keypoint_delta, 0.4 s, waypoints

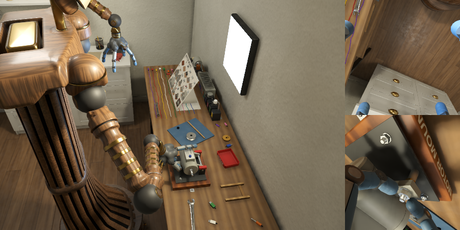R 57 1253 1059, 50 84 23, -43 1 90, 26, tips 0 -22 162, 146 0 157, 0 23 163, -146 0 158. L -339 951 1685, 0 100 0, -16 0 -99, 195, tips 0 110 179, 110 0 179, 0 -110 179, -110 0 179. Base. Camera 2166, 2 64 77, 100 -2 0

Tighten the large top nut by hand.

R505500490492500528486499513t500500500i500500500m500500501r501500501 L500500500501500499497499500 B500500500
